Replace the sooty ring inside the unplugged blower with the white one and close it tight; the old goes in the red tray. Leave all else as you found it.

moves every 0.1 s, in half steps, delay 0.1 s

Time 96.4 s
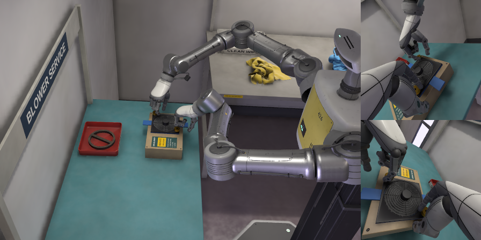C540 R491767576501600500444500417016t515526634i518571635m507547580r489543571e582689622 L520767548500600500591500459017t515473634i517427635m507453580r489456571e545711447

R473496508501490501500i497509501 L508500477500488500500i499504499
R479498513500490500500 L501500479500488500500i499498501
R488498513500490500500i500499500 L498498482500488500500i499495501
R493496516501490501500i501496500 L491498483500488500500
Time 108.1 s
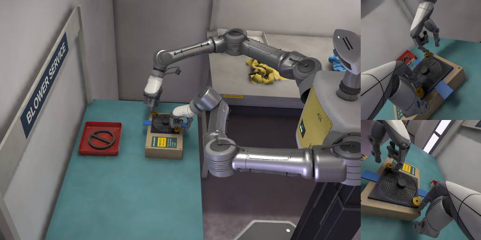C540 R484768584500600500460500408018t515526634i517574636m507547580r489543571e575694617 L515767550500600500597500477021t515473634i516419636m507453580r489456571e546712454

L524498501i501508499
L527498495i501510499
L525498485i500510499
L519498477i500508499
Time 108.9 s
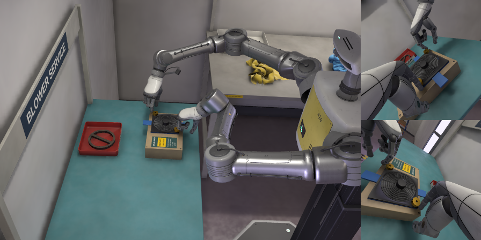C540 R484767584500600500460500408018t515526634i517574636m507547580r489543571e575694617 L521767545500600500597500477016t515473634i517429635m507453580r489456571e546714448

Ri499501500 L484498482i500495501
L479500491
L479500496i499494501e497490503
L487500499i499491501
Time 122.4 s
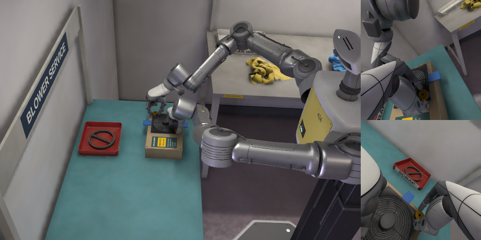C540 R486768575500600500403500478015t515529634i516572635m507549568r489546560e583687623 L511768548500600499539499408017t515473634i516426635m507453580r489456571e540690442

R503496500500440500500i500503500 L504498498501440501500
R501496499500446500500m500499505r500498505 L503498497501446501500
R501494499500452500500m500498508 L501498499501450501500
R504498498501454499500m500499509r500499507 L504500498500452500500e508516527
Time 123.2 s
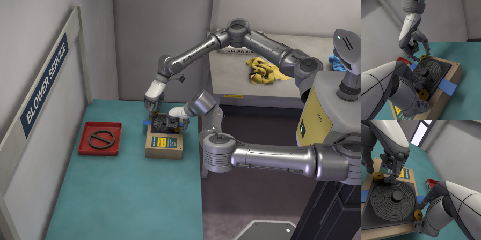C540 R486767575500600500449500414017t515527634i516575635m507546578r489543570e576686618 L511768548500600500594501465017t515473634i516426635m507453580r489456571e543702450

Rm499501502
L504498496
L504498496499500501500
R501498499
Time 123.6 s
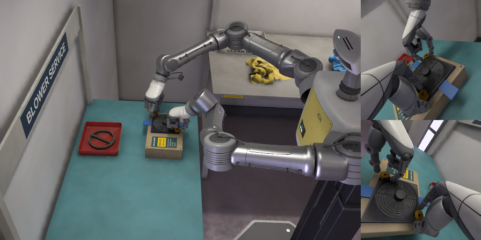C540 R486767575500600500452500412018t515527634i516575636m506547579r489544571e575687618 L511768548500600500595501467017t515473634i516426635m507453580r489456571e543702450

R501498499
hold
Rt500503500i500498500 Lt500498500i500502500
R503498497501504501500t501506500i500495500 L504498498500504500500t501495500i500505500
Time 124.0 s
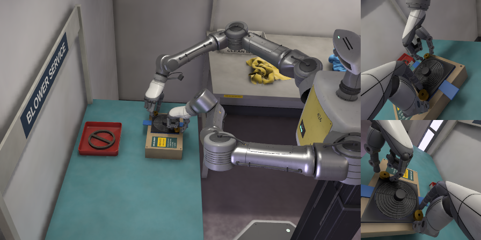C540 R486767575500600500452500413017t515527634i516575636m506547579r489544571e575687618 L511768548499600500594501467017t515473634i516426635m507453580r489456571e543702450

R501498499501506501500i500495500 L503498500500506500500
R501496499500508500500t501505500i500494500 L501498499500506500500t501495500i500505500
R501496499500508500500t500500499i500494500 L503498497500508500500t501496500i500501500
R503498497500506500500i500494500 L503498497500508500500t500497499i500504499e499494499
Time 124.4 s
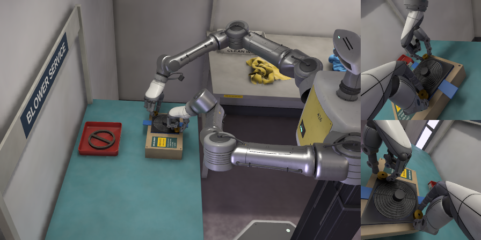C540 R486767575500600500447500415011t515531635i516570636m506547579r489544571e576686618 L511768548500600500593500462011t515468635i516429636m507453580r489456571e543702450

R503498497500510500500t501508498i501494498r500500499 L503498497500510500500t501491497i502511497m500500498r500500498e498492496
R503498500503532500500t502515497i502489496m500500497r500500497 L501498499500530500500t501486495i503518494m500500496r500500497e495492482
R503498500503550500500t502521495i503484494 L501498499501550499500t501485495i503518494r500500497
R503498497500552500500t502518495m500500496r500500497 L503496497501552499500t501484495m500500497r500500497
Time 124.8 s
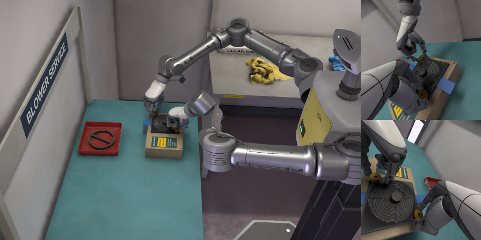C540 R486768575501600501430501429009t516533634i517568636m506547577r489544569e578681620 L511768548500600500582500443009t516467634i517431635m507453577r489456568e541699446

R503498497499548501500t502518495i502483494m500500497r500500497 L501496496500548500500t501484496m500500497r500500497
R503498497499548501500t502518494m500500497r500500497 L500496497501548501500t501485496m500500497r500500497e494478483
R504498496500550500500t502518494m500500497r500500497 L503498497501550499500t501485496m500500497r500499497
R504498496501556501500t502518495m500500497r500501497 L504498498500556497500t501484495m500500497r500499497
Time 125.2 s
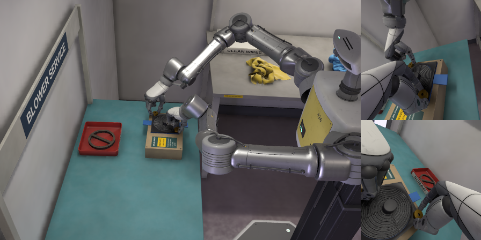C540 R486768575501600500409501459009t516533634i517568635m506547574r489544565e580680621 L511768548500600499556500417009t516467634i516431635m507452573r489456564e540695442

R503498497500562503500t502518495m500500497r500501497 L503498497500562500500t501484495m500500497r500499497
R503496497500562503500t502517495m500500497r500501497 L503496497501562501500t501484495m500500497r500499497
R503496497500554503500t502518495m500500497e490526493 L500496497501552499500t501484495m500500497
R500498497500534500500t502517495m500501498r500501498 L497496497501532499500t501484495m500499498r500499499
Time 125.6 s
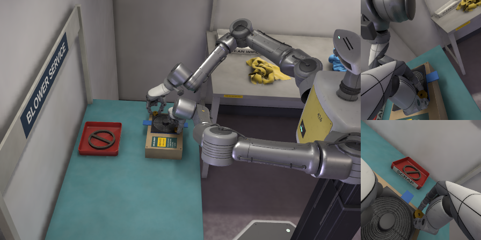C540 R486767575500600500400500501009t516533634i517569635m507547570r489545561e581687622 L511768548500600500516500401009t516468634i517432635m507452569r489454561e540688444

Rt502517495m500501498 Lt501484495m500499498
Rt502518495m500501499r500502499 Lt501484495
Rt502518495 Lt501483495
Rt502518495 Lt501483495
Rt502518495 Lt501484495i502515495
R503496497501500501500t501509498i501492498 L503498497500498500500t500492498i501508498
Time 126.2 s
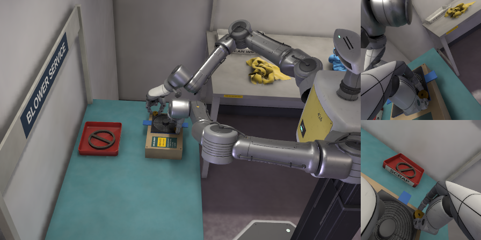C540 R486768575500600500400500506010t515532635i517568635m507548568r489547560e581687622 L511768548500600500511500401010t516468634i517432635m507451567r489454561e540688444

R503496497500496500500t500501500i500500501 L503496497500496500500t500501500i501500500
R503496497500494500500t500499500i500501500 L503496497499492501500i500499500
R501494499500494500500 L503496497500492500500
R504486498501490501500t500499499i500500499 L504486498500492503500t500501500i500499500
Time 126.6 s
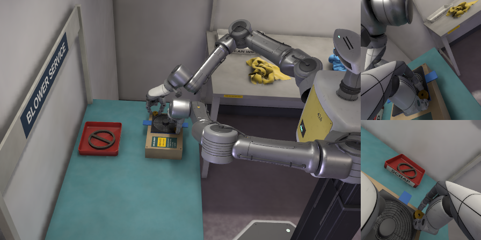C540 R486767575500600500400500503013t515530635i517570636m507548568r489547560e581686622 L511768548500600500514500401012t515470634i517430635m507451567r489454561e540687444

R504474498506484503500i500501500 L506474497499492507500
R510458501511474505500t499496500i500505500m500500501 L511458494495488511500t499505500i500496500m500500501e500460497
R518442504516462510500t499492500i500509500m500499506r500498505 L522444488493484516500t499508500i500491500m500501506r500502505e500450492
R537436513520454511500t498490500i499511500 L541438478491480521500t498511500i499488500r500503507
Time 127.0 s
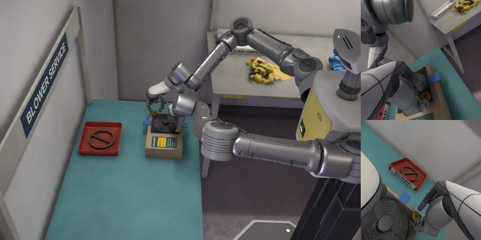C540 R486761575497600506401498486016t515528634i517573635m507548569r489547560e585680624 L512761548494600497522499403017t515472634i517427635m507451568r489454561e539679442

R557444524523448511500t498490500i499511500m500500507r500499506 L562442465491476524500t498511500i499488500m499500506r500502507
R570450534523444511500t498490500i499511500m500500506r500499506 L571448458491476524500t499510500i500490500m499500506r500500506
R579454539523442511500i500507500m500500505r500499505 L575454453491476524500t499506500m500500506r500500504
R579458539521444512500i500503500m500500503r500499504 L574460455491476521500m500501504
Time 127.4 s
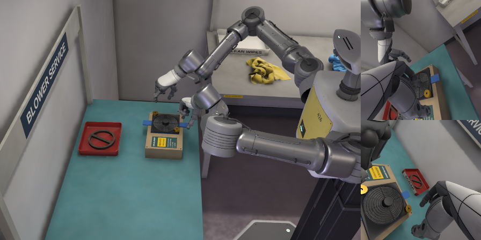C540 R498749582483597519415495448036t513515634i516587635m507547578r489544568e601669631 L524749540477597489539499408036t513485634i516413635m507452577r489456570e539671437

R573462537520448511500m500500502r500499502 L568464458489478520500
R560468533517458508500 L554472464490482516500m500500501e509462522
R544476523513470504500 L539480474492488511500
R526488511507482501500 L525488483493492507500
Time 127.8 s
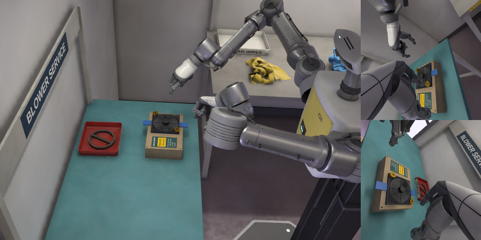C540 R512741590467591524439498421039t512513634i516589635m507547580r489543571e617661634 L537741531466592480553501415039t512487634i516411635m507453580r489457571e541664440

R510494501503492500500
hold
R503500497
L503498497
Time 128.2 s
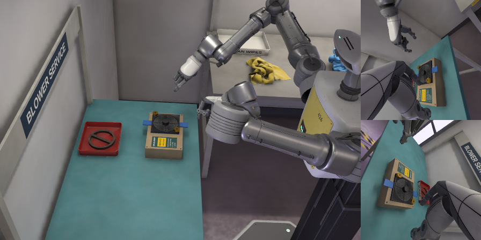C540 R514740591465591524444500417039t512513634i516589635m507547580r489543571e619661634 L538741530464591477555500416039t512487634i516411635m507453580r489457571e541663441

hold
hold
hold
hold
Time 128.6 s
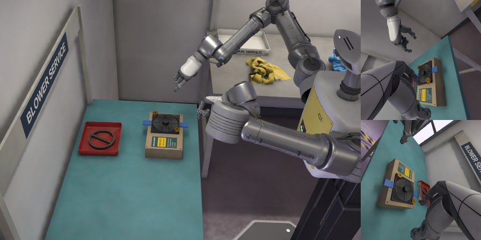C540 R514740591465591524443500418039t512513634i516589635m507547580r489543571e619661634 L538740530464590477555500416039t512487634i516411635m507453580r489457571e541663441

hold
hold
hold
hold
